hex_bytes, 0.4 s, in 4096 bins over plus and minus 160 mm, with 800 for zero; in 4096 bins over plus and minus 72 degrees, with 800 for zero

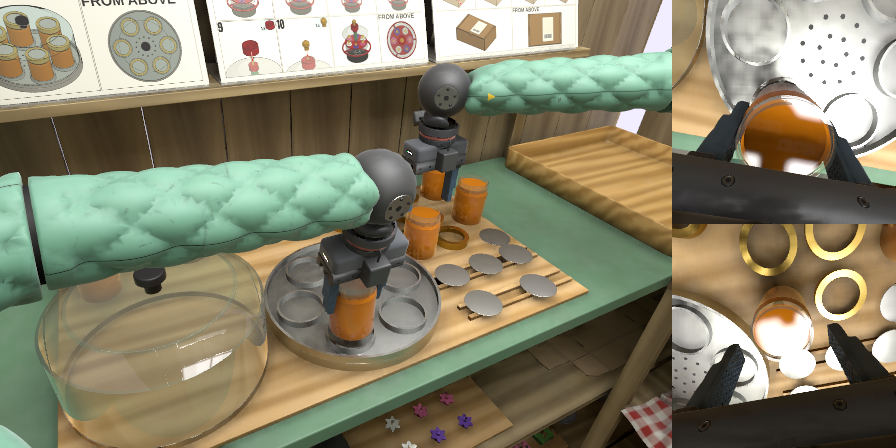R 188 427 766, 0 100 0, 89 0 45, 82. L 37 452 510, -9 98 18, 89 0 45, 66. Base. Camera 559, 2 54 84, 100 -3 0

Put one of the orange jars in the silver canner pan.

81A7F2A8F8008008004127DB8078DE7F78067FE7DA800800800
